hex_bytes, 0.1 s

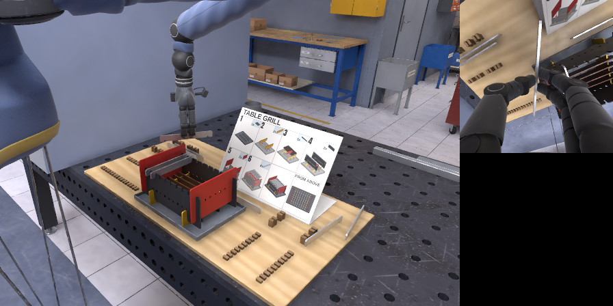R -150 510 1223, 1 100 0, 28 0 -96, 0, tips 0 -11 176, 15 10 178, -15 10 178. Base. Camera 725, 1 44 90, 100 -2 0

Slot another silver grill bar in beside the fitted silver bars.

78990F7F180D80B6F6FFF800800800800800800800800800800800800
